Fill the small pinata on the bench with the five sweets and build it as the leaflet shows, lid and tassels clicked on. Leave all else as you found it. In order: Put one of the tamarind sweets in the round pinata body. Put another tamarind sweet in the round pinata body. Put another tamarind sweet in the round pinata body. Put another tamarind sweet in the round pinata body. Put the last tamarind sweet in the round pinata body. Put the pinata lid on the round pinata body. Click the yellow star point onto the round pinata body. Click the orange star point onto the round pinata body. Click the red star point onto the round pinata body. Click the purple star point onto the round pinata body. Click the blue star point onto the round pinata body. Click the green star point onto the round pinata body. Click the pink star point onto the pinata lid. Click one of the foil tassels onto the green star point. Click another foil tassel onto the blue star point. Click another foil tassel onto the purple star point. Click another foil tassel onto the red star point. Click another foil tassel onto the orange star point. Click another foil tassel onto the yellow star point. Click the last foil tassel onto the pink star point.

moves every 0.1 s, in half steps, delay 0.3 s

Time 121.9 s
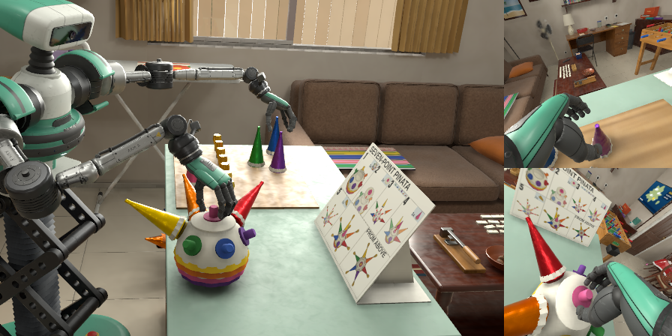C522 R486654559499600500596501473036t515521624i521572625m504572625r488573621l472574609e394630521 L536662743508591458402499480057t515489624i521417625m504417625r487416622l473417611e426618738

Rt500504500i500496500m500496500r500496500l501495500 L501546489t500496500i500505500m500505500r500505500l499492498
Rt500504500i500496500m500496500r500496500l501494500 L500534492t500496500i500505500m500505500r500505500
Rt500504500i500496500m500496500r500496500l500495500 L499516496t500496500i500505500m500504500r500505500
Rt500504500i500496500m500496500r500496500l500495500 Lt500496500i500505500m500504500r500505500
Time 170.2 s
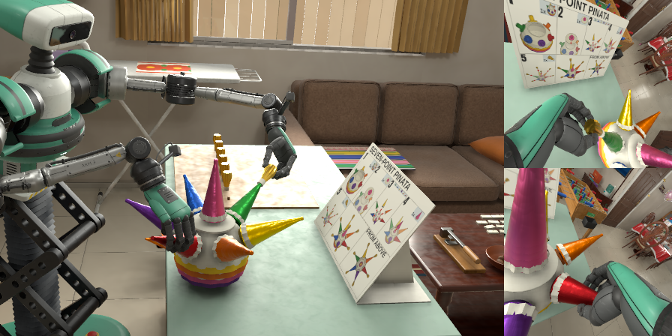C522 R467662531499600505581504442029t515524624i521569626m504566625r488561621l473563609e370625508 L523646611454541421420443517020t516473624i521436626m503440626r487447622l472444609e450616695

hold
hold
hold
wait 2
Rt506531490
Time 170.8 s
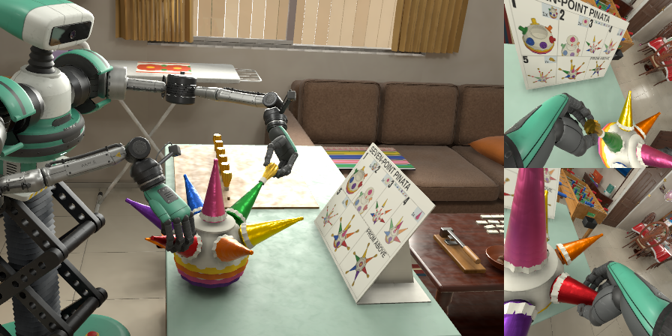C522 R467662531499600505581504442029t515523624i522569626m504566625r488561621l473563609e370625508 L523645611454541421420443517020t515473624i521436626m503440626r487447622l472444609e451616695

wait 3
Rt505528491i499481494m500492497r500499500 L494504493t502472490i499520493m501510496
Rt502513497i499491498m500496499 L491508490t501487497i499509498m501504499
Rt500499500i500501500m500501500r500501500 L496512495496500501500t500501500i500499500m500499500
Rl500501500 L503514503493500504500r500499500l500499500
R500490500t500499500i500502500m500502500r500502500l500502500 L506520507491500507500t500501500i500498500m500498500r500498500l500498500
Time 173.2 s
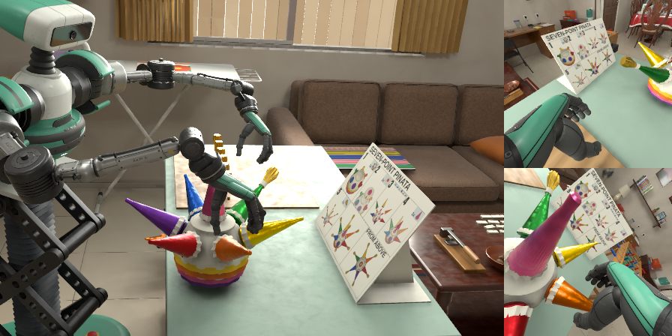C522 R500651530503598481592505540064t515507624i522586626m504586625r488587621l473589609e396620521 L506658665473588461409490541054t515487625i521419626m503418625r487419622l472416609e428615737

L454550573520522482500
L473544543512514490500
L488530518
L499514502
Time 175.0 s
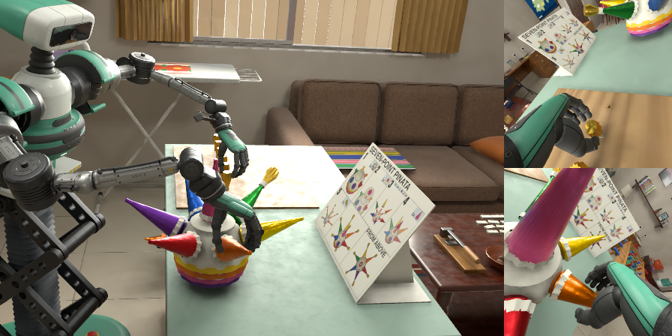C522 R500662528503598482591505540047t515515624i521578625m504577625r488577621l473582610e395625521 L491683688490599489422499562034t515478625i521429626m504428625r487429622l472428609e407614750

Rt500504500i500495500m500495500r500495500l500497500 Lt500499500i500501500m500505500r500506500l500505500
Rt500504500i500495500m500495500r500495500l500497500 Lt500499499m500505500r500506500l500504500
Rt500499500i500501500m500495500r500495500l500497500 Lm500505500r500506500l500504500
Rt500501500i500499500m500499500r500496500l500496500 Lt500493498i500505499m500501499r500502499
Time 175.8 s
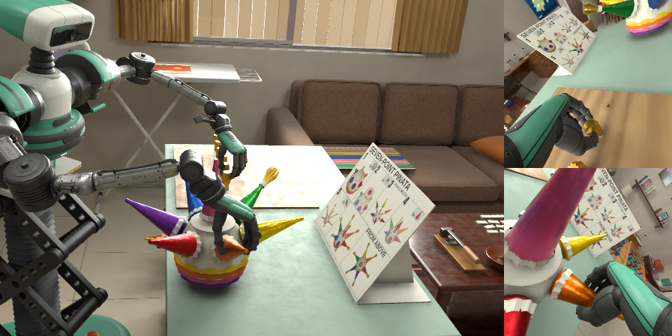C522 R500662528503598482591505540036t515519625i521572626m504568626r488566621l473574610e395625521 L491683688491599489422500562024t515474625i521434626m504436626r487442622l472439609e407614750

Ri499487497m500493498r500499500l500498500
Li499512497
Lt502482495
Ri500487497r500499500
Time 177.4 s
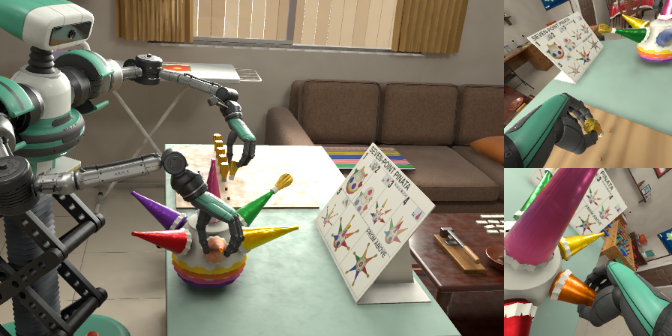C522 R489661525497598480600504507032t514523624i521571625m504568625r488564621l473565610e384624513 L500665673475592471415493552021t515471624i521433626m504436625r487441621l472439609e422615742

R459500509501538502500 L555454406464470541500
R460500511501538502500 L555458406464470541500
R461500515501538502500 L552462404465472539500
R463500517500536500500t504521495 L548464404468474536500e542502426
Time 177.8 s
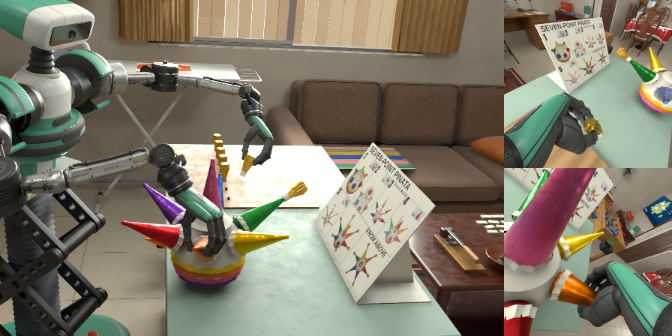C522 R481661526493598482598504483032t514523624i521571625m504568625r488564621l473565610e380625512 L510656655459574446410479539021t515471624i522434626m504436625r487441621l472439609e433617732

R469500515500530500500e502496499 L536472405475478530500
R477500513501522502500 L523482413481482522500
R488498508501514502500 L508496438487488514500
L497504468
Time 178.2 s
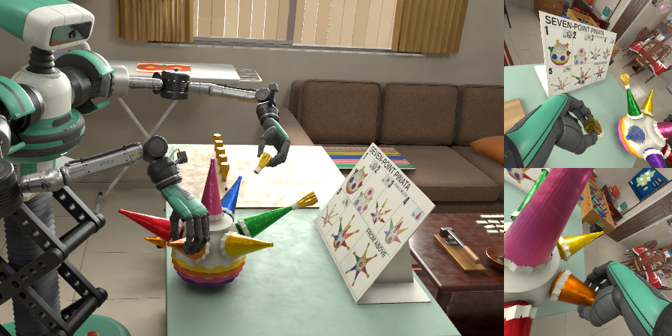C522 R472661529489598484590504457032t514523624i521571625m504568625r488564621l473565610e379625511 L521647634455545423412461529021t515471624i522434626m504436625r487441621l472439609e444618716

L495506489
hold
Rt505521495 Lt503479493m500507497
R500500500
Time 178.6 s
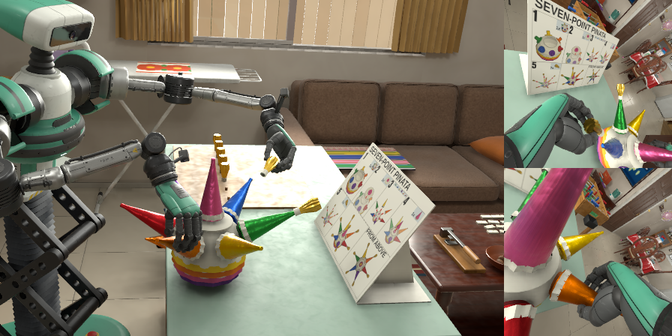C522 R469661530487598486585504448032t514522624i521571625m504568625r488564621l473565610e379625511 L523645620458532415415454525021t515471624i522434626m504436625r487441621l472439609e447620708

L499498502
L493500504499498498500
L485500506501496498500
L475502507501494498500
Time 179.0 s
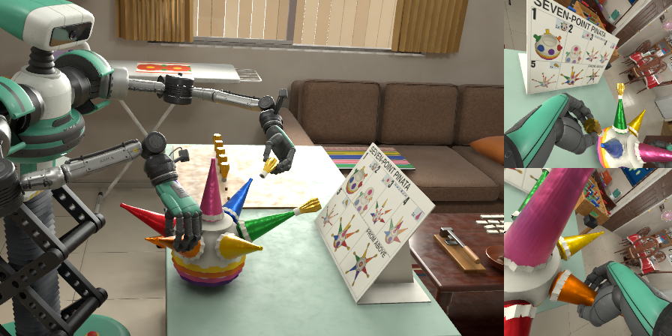C522 R469661530486598486585504448032t515522624i521571625m504568625r488564621l473565610e379624511 L523645620458532415415454525021t515471624i522434626m504436625r487441621l472439609e447620708

L471500508501494496500
L473504508
L479502506501496498500
L488502503
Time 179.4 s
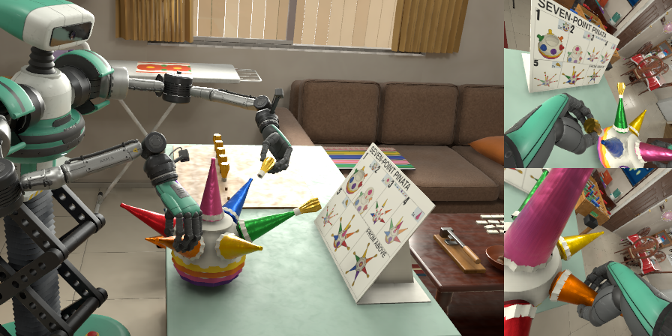C522 R469661530486598486585504448032t515522624i521571625m504568625r488564621l473565610e379624511 L519645621461533414413456522021t515471624i522434626m504436625r487441621l472439609e444619715

hold
hold
hold
L497500497
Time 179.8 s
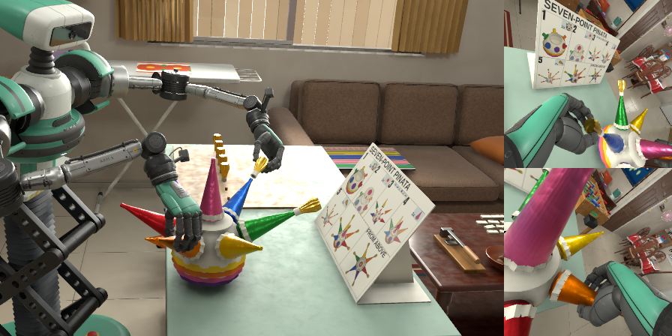C522 R469661530486598486585504448032t515522624i521571625m504568625r488564621l473565610e379624511 L516646622464534413412457519021t515471624i522434626m504436625r487441621l472439609e442619719

L496500493498500501500
L495502491
L495504491
L493504491
Rt506521495i499488497 L495504491
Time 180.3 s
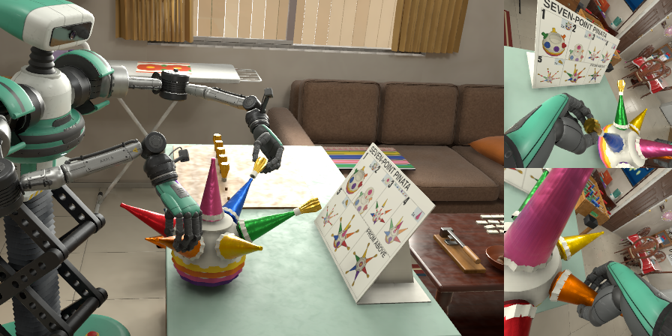C522 R469661530486598486585504448032t515522624i521571625m504568625r488564621l473565610e379624511 L515646621464534413412457520021t515471624i522434626m504436625r487441621l472439609e442619719

L496504493
L496506493
hold
hold
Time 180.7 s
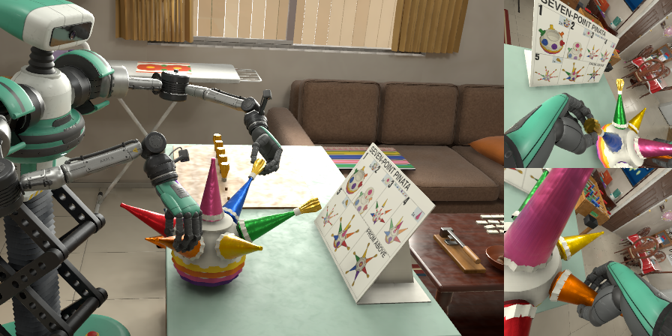C522 R469661530486598486585504448032t515522624i521571625m504568625r488564621l473565610e379624511 L514647619464533413412457520021t515471624i522434626m504436625r487441621l472439609e442620718

hold
L504494507
L508492514
L509490518
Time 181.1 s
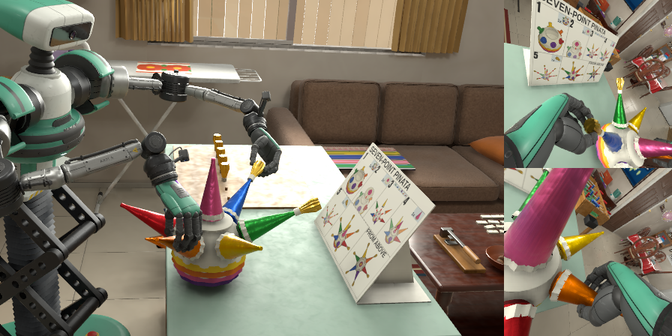C522 R469661530486598486585504448032t515522624i521571625m504568625r488564621l473565610e379624511 L514647619464533413412457520021t515471624i522434626m504436625r487441621l472439609e442620718

L509490516
L505492509
Lt504479493i498516495
L500500500
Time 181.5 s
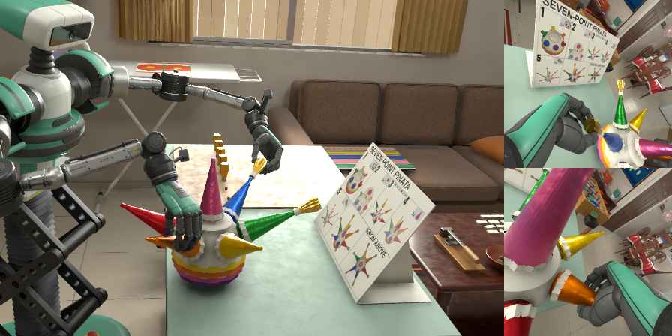C522 R469661530486598486585504448032t515522624i521571625m504568625r488564621l473565610e379624511 L516646622464534413412457520021t515471624i522434626m504436625r487441621l472439609e442620719

hold
hold
L499504496
L496506493500502500500
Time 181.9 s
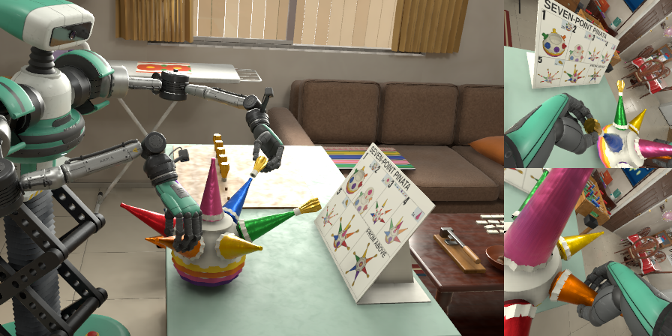C522 R469661530486598486585504448032t515522624i521571625m504568625r488564621l473565610e379624511 L516645622464534413412457520020t517471625i521434626m504437625r487441621l472439609e442620719

L495508491t501479493
L495506491
L495504491
L495504491e501496498
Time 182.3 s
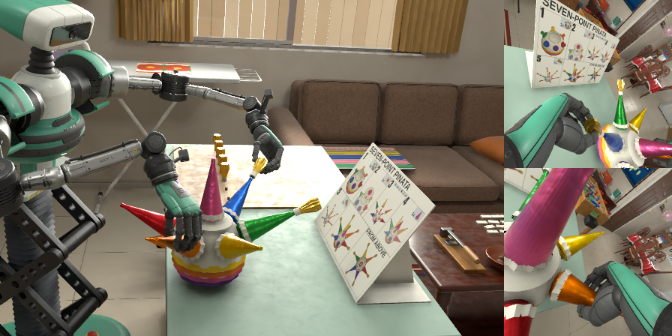C522 R469661530486598486585504448032t515522624i521571625m504568625r488564621l473565610e379624511 L515646621463534413412457521020t517471625i521434626m504437625r487441621l472439609e442620719

L496504493e501494498
L496502493
hold
Lt500479493
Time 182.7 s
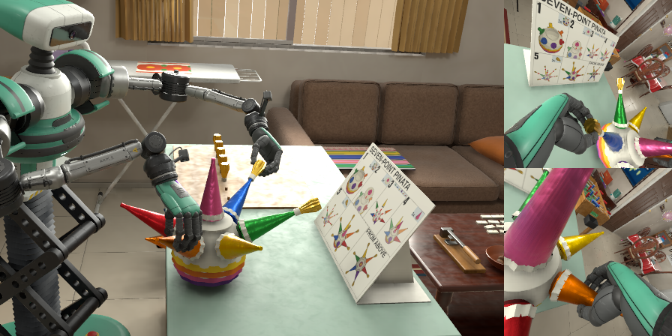C522 R469661530486598486585504448032t515522624i521571625m504568625r488564621l473565610e379624511 L514647619463534413412457521020t517471625i521434626m504437625r487441621l472439609e442620718

L500500500
hold
L501500502
L504496507
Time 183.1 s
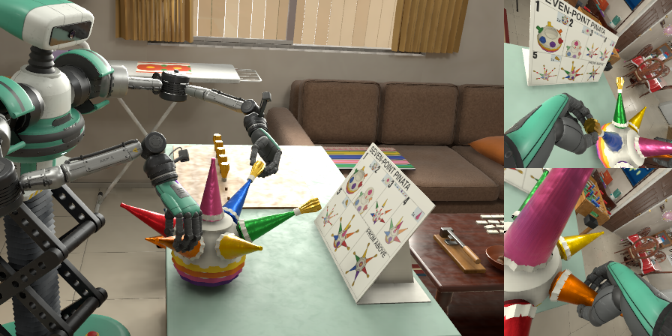C522 R469661530486598486585504448032t515522624i521571625m504568625r488564621l473565610e379624511 L514648619463534413412457521020t516471625i521434626m504437625r487441621l472439609e442620718

L506492515
L509488516
L509490516
L505494511
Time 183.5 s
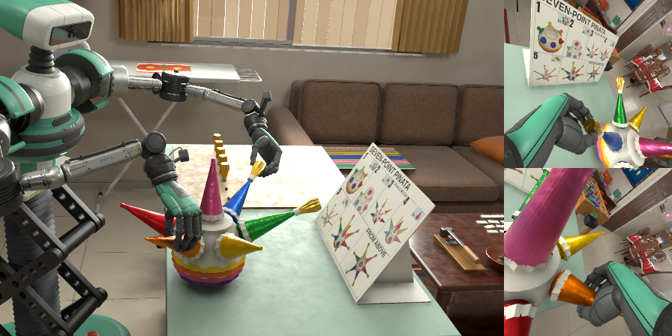C522 R469661530486598486585504448032t515522624i521571625m504568625r488564621l473565610e379624511 L514647620463534413412457521021t515471625i521434626m504437625r487441621l472439609e442620718

hold
hold
hold
L499500498498498501500
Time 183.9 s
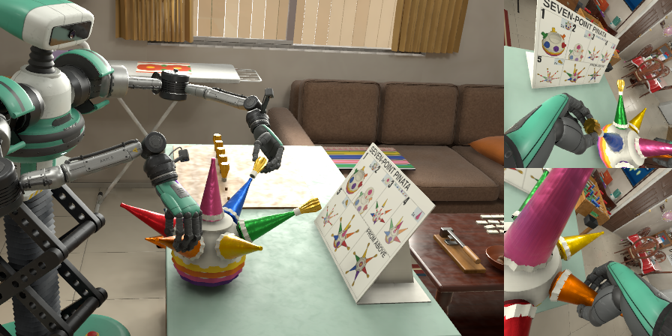C522 R469661530486598486585504448032t515522624i521571625m504568625r488564621l473565610e379624511 L516646622463534413412457521021t515471625i521434626m504437625r487441621l472439609e442619719

L496502495496496501500
L496504493
L495504491
L495504489
L495504491
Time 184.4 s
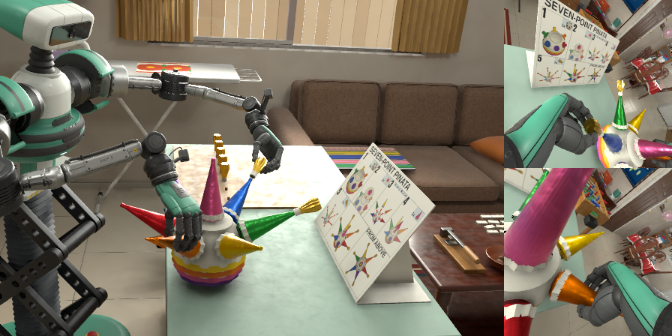C522 R469661530486598486585504448032t515522624i521571625m504568625r488564621l473565610e379624511 L515646621465532412412457520021t515471625i521434626m504437625r487441621l472439609e441620719

L496504493
L496504493
hold
L499500498t500479493m501505498
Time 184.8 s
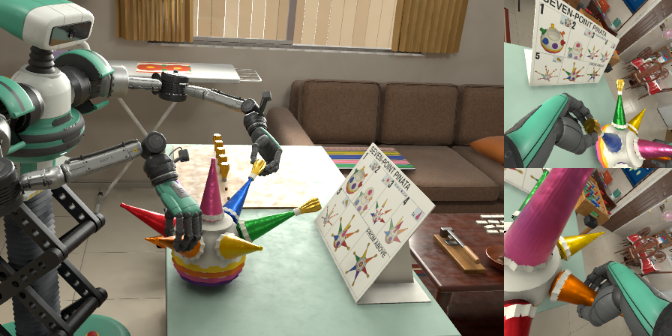C522 R469661530486598486585504448032t515522624i521571625m504568625r488564621l473565610e379624511 L514647619464532412412457520021t515471625i521434626m504437625r487441621l472439609e442620719

hold
hold
Rt507529491i499484496m501491497r500496499 L499492490508502498500t502472490i499519493m500508497
R501502502t507530490i499483495 L496486478513504496500t503470489i499520493m500509497
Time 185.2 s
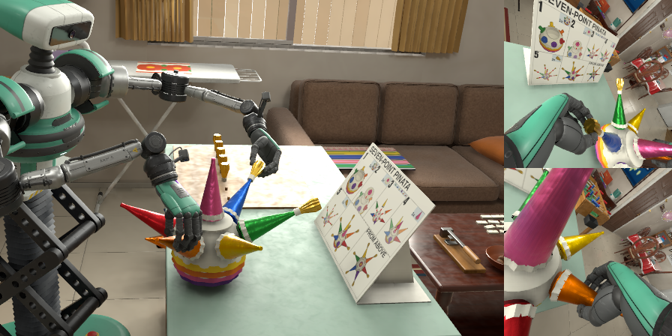C522 R469661530486598486585504448032t515522624i521571625m504568625r488564621l473565610e379624511 L514647619464532412412457520021t514471624i521434626m504436625r487441621l472439609e442620719

R503502503500500500500t507532490i499482495m501489496l500499500 L494490477512504497500
R504504505 L493502483
R504504507 L493508490
R505506509 L492512486
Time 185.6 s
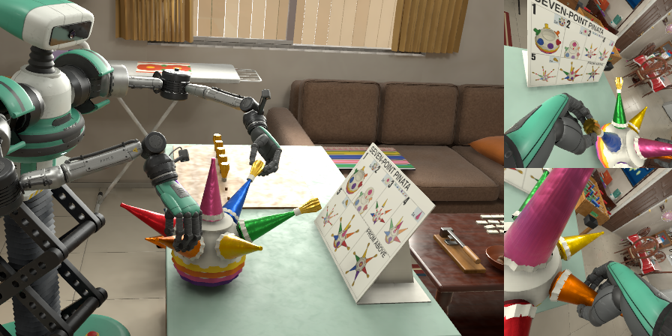C522 R469661530486598486585505448031t515522624i520570625m505568625r487563621l473565610e379624511 L513646616463538415412457519021t514471624i520434625m504436625r487441621l472439609e443618716

R505506509 L491512484
R504506507 L489512482
R504506507
L490510486
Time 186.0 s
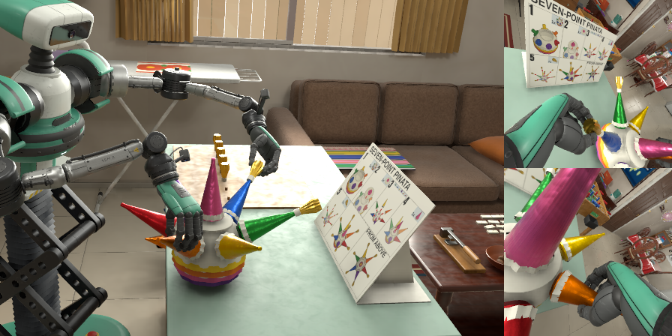C522 R470661531486598485585504448031t513522624i520570625m505568625r487564622l473565610e380624511 L513646615464538415411458518021t514471624i520434625m504436625r487441621l472439609e443618716

R501504504t511532489r501495498 L493506491
R500502500 L498502499t505470489i500521493
R498500499 L499498504
R498500499 L502496508
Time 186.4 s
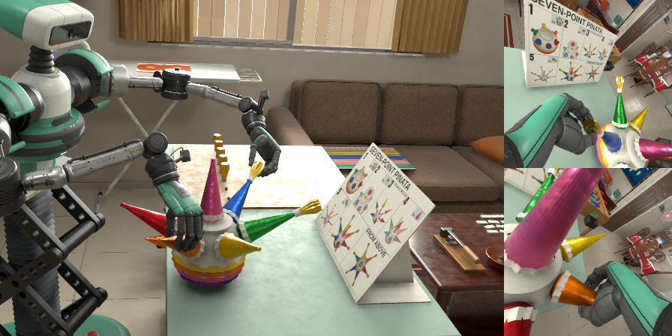C522 R470661531486598485585504448031t513522624i520570625m505568625r487564622l473565610e380625512 L513646615464538415411458518021t514471624i520434625m504436625r487441621l472439609e443618716

L505494509
L505494509
hold
hold
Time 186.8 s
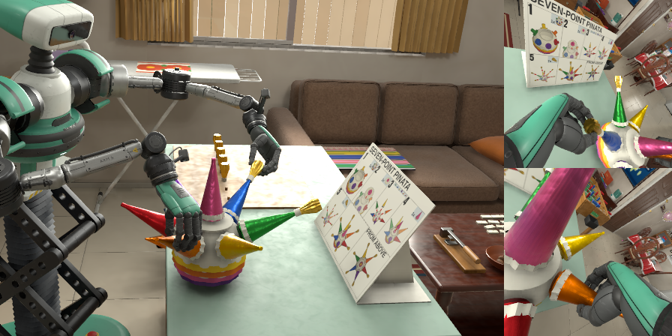C522 R469661530486598486586505449031t516522624i520570625m505567625r488563621l473565610e379624511 L513645616463539415412457519021t514471625i521434626m504436625r487441621l472439609e443618716

hold
Rt504517496i500491498m500495498r500499500 L498504494t502484495i499511497m500505498
Rt500501500i500499500m500499500r500499500 L495510489t500499500i500501500m500501500e501496498
Rt500499500i500501500m500501500r500501500l500501500 L496514495496500501500t500501500i500499500m500499500r500499500l500499500
R500500500t500499500i500502500m500502500r500502500l500502500 L504514505493500504500t500501500i500498500m500498500r500498500l500498500
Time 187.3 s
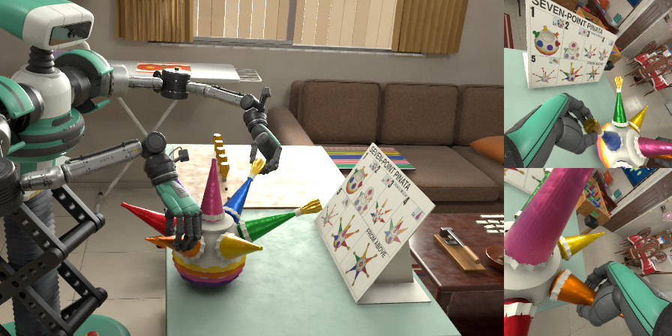C522 R469661530486598486586505449031t516522624i520570625m505567625r488563621l473565610e379624511 L514645617463539415412457519021t514471625i521434626m504436625r487441621l472439609e443618716

R501490502t501499500i500502500m500502500r500503500l500503500 L505520509491500505500t500501500i500498500m500497500r500497500l500497500
R503474503500498500500t501498500i500503500m500503500r500503500l500504500 L505518511491500505500t500502500i500497500m500497500r500496500l500496500
R510446507500488500500t501492500i500508500m500509500r500511500l500512500 L507506517t500509499i500492499m500492500r500489500l500489500
R522424511500474500500t500489500i500513500m500514500r500513500l499519500 L509494526t500513499i500488499m500487500r500485500l500487501
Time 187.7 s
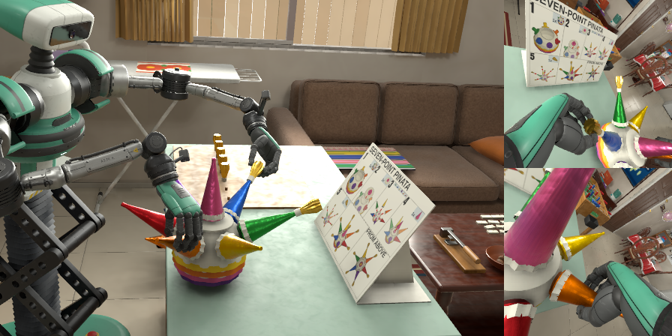C522 R469661531486598486585505448036t515520624i520572625m505569625r487565621l473566610e380624511 L514647617463535414412456520025t514473625i521432626m504435625r487440621l472438609e443619716

R539430512500454500500t499489500i501512500m500514500r500517500l500515500 L510484551503500497500t501513500i500489500m500487500r500488501l500484500
R555454510500440500500t499494500i501506500r500512500l501508500 L509482578511500495500t501507500i500494500m500492500r500488500l501489500
R564478507499434498500l501504499 L495492601522500490500i500499500r500493500l501493500
R568492504501432498500r500503500l500503499 L477504610529502486500e457470568
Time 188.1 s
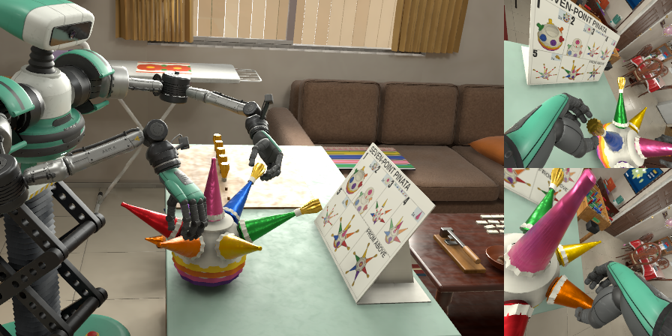C522 R473650532488598484591505460054t516512625i520582626m505580625r487576622l472581610e383621512 L515648621462532413413456521045t514483624i521422625m504424625r487427621l472426610e442620719

R568502504501432498500m499500500 L463514614534502482500l500499500
R569508502501432498500 L458518611538500479500
R571518501499434498500 L456520610542500478500
R568526498499442498500 L455522608544500477500
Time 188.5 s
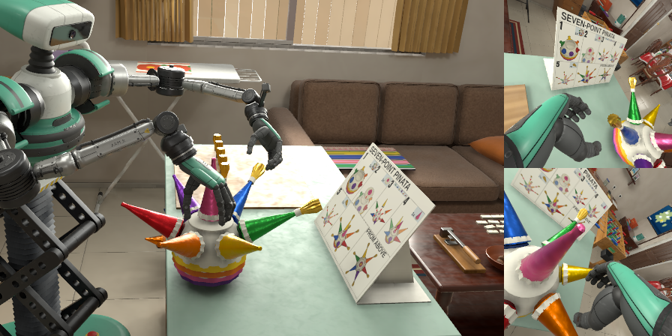C522 R487646534496598482600506506063t515507625i521586626m505586625r487586622l473588609e389621515 L513648642466549420409460515053t515487624i521419625m504419625r487419621l473417610e433615732

R547528497499460498500 L455524608545502477500
R522526496499480498500 L453526607546502479500
L453526607545500477500
L452528605544500477500
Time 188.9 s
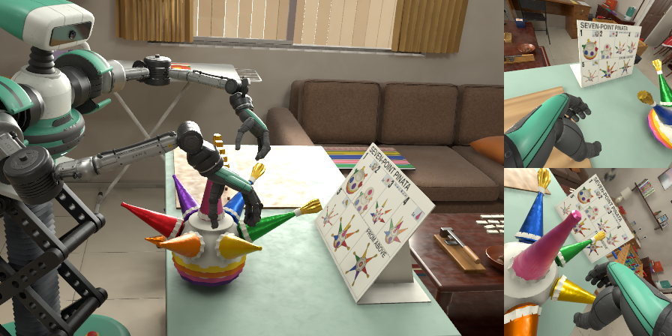C522 R501650534504598482587505548063t515507625i521586626m504586625r487586622l472588609e399621524 L505653665476575438404473504053t515488624i521419625m504419625r487419621l473417609e418612745

R498500499 L454532604540500480500
L456536602537500483500
L461542590531502485500
L467546574525502487500
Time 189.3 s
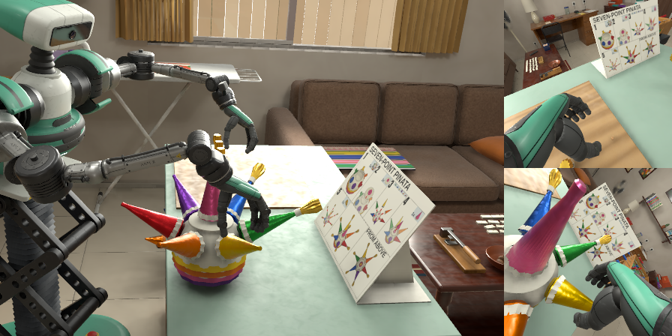C522 R502652534505598483585505553063t515507625i521586626m504586625r487586622l472588609e400621524 L497659686489591461401487498053t515488624i521419625m504419625r487419621l473417609e406611751

L479540543515500494500e467502507
Re499492498 L492528517508500498500
L501514502502500499500
hold
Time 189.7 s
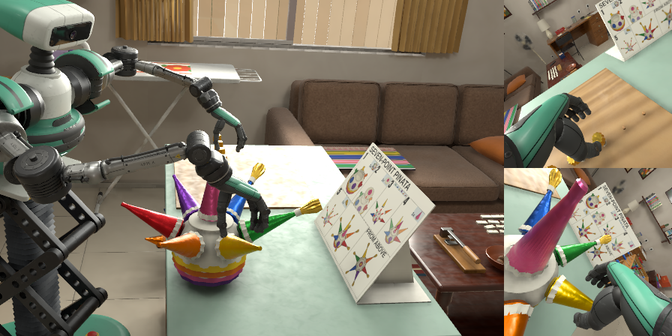C522 R502652534506598483585505553063t515507625i521586626m504586625r487586622l472588609e399622524 L489668706499599483400499497053t515488624i521419625m504419625r487419621l473417609e391609755

hold
hold
R501510498t500502500i500498500m500497500r500497500l500496500 L498514494t500497500i500503500m500503500r500503500l500502500
R503522495t500504500i500496500m500495500r500495500l500494500 L500530492t500495500i500505500m500505500r500505500l500505500
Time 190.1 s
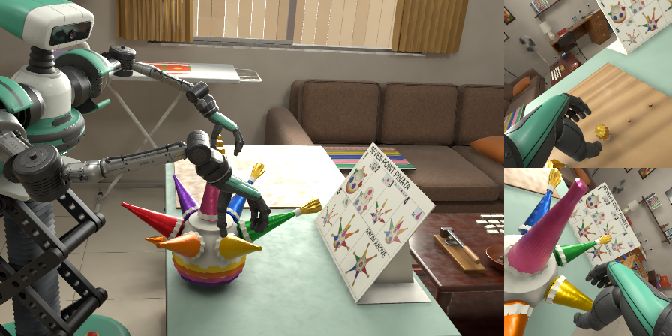C522 R502652533506598483585505553063t515507625i521586626m504586625r487586622l472588609e399621524 L488672708501599486400500497053t515488624i521419625m504419625r487419621l473417609e390610756

R502532493t500504500i500495500r500495500l500494500 L500540492502500499500t500495500i500505500m500505500
R502534493t500504500i500495500m500495500r500495500l500494500 L499542496t500495500i500505500m500505500r500505500l500504500
R501532496t500504500i500495500m500495500r500495500l500494500 L499538496t500496500i500505500m500505500r500505500l500505500
R501526498t500504500i500495500m500495500r500495500l500494500 L499528498t500496500i500505500m500505500r500505500
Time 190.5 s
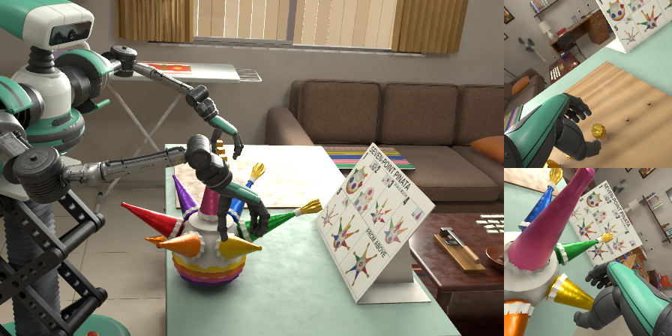C522 R502656533505598483585505553057t515510625i521582626m504582625r487582622l472582609e399622524 L488677707501599486400500497045t515484624i521423625m504423625r487423621l472421609e391610755

R501512498t500504500i500495500m500495500r500495500l500494500 L498516501t500496500i500505500m500505500r500505500l500505500
R499504498t500504500i500495500m500495500r500495500l500494500 Lt499496500i500505500m500505500r500505500l500505500
Rt500504500i500494500m500495500r500495500l500494500 Lt499496500i500505500m500505500r500505500l500505500
Rt500505500i500494500m500495500r500495500l500494500 Lt500496500i500505500m500505500r500505500l500505500
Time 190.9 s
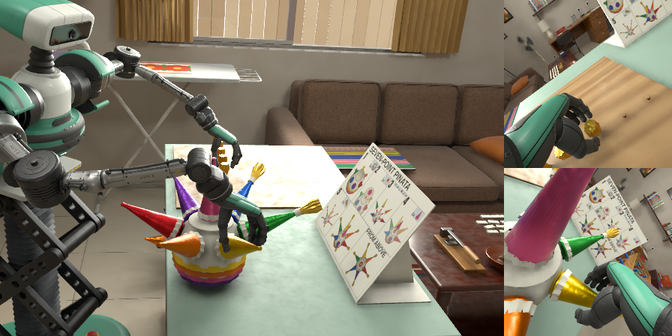C522 R503662532506598483585505553047t515515625i521576626m504576625r487576622l472575609e399624524 L488683706501599487400500497035t516479624i521429625m504429625r487428621l472426609e393611755

Rt500505500i500494500m500495500r500495500l500495500 Lt500495500i500505500m500505500r500505500l500505500
Rt500505500i500499500m500495500r500495500l500495500 Lt500495500i500505500m500505500r500505500l500505500
Rt500500499m500495500r500495500l500495500 Lt500500499i499500500m500505500r500505500l500505500
Rm500495500r500495500l500495500 Lt500497499i500502499m500501499r500506500l500506500
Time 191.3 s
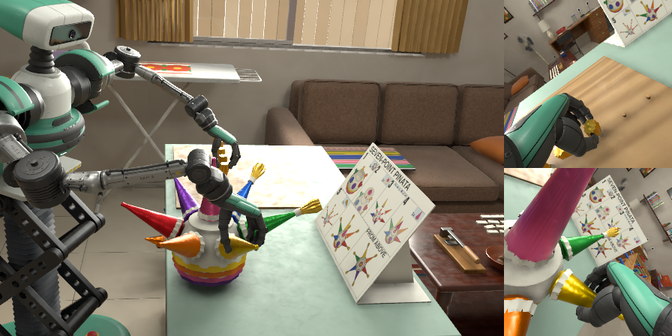C522 R503662532506598483585504553036t515519625i521571626m504570625r487570622l472568609e399625524 L488683706501599487400500497025t515475625i521434626m504435625r487435621l472432609e393611755

Rt500507499i500495499m500499499r500496500l501500500 L500498500t501489498i500505499m500501499r500504500
R493500496502508499500t501516498i500491498m500498499 L500490500t501482496i500509498m500502499
R483498490502518499500t502524495i499488497m501497498l500502500 L501476496498500501500m500504499
R471498485500528500500t502524494i499487497m501494498 L508454483495500504500i499511497m500506498r500501500l500501500
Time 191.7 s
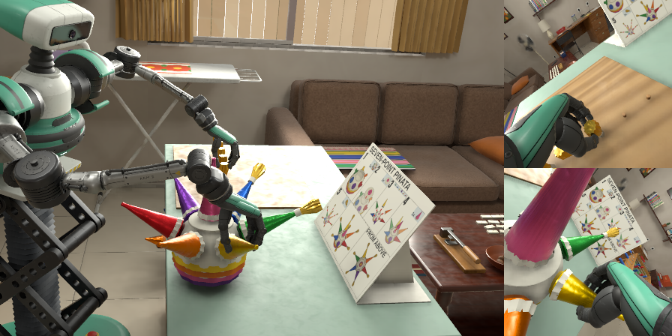C522 R503662532506598483585505553035t515519624i521571626m504566626r487564622l472563609e399625524 L488683706501599487400500497024t515475624i521435625m504437625r487441621l472439609e393611755

R464498483500536500500i499486496m501493497r500496499l500499500 L518438466490500507500
R460500484500540500500 L531438441482498511500t502484496i499512497r500501500
R461500486501542502500 L543446422476496517500
R460500490501540502500i500486497m500493498 L548454410470496521500
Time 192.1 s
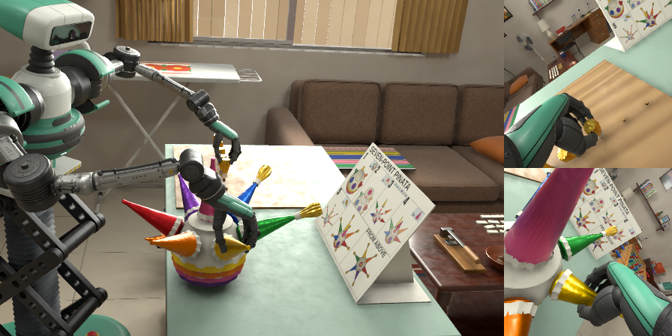C522 R498661529503598482593504536031t514523624i521571626m504568625r487564622l472565609e393625519 L490675703498599483400498497021t515472624i521435626m504437626r487442621l472440609e394610755

R459500493500540500500 L549456409469498521500t502483495i499512496m501506498
R458500497500540500500e472494481 L549458409467496522500t502481494i499513495m501507497
R458500499500540500500 L549462409465496524500t502479493i499514495e577500456
R459500501501540502500t504522495r501496499 L549464407463496525500e573498450
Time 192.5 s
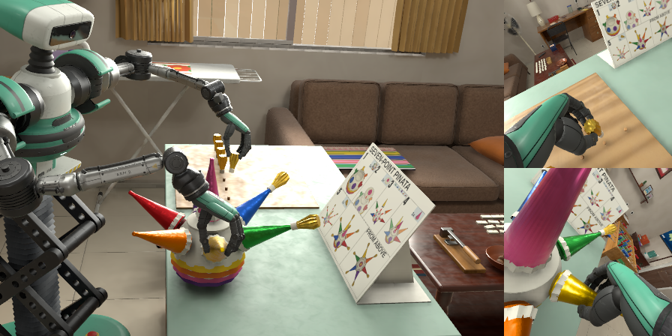C522 R489661527497598481600504508032t514522624i521570626m504568625r487563622l473564609e385626514 L499664685486592464401483496021t515472624i521435626m504437626r487443621l472440609e410612749

R458500505501540502500 L549464407463496525500i500514496e572498445
R458500507500538500500 L547468408465494524500
R460500511500538500500t505523494 L547468408465494524500
R462500513501538502500 L546466406465494522500
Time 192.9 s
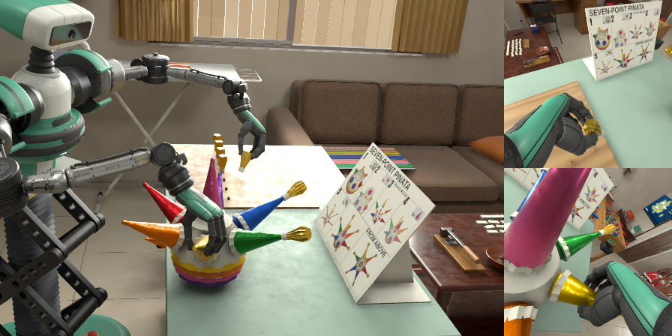C522 R480661527492598483598504479032t514522624i522570626m504567625r488563622l473564609e381625512 L508656665472576441406465500020t515472624i521435626m504437625r487443621l472440609e426612739

R463500517501536502500 L544470405467494522500
R471500516501530502500 L542472403469496521500
R478500512500522500500 L540474404472496518500
L529484409477496515500
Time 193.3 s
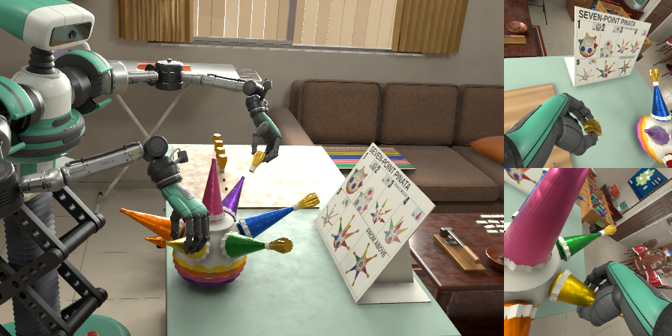C522 R472661529488598485589504454032t515522625i522570626m504567625r488563622l473564609e379625511 L518649644463554424414450507020t515472624i522435626m504437625r487443621l472440609e439614724

L516492417482496511500
R500500500501500502500 L503500443490496507500
L496504470e503500489
L495504491e499496502
